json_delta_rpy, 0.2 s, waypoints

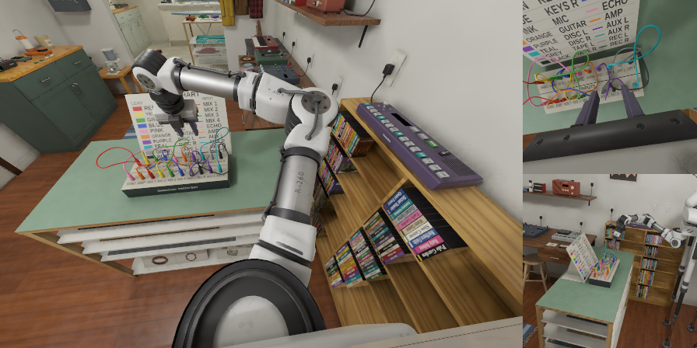R 778 177 1007, 32 0 -95, 1 -100 1, 40. Base. Camera 248 -9 1358, 66 -8 -75, -12 -99 0

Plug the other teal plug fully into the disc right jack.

{"arm": {"position": {"x": -38.9, "y": -1.4, "z": 26.8}, "rotation": {"roll": 0.2, "pitch": -2.5, "yaw": 0.0}}, "base": {"forward": -0.2, "left": 0.0, "turn_left": 0.0}}
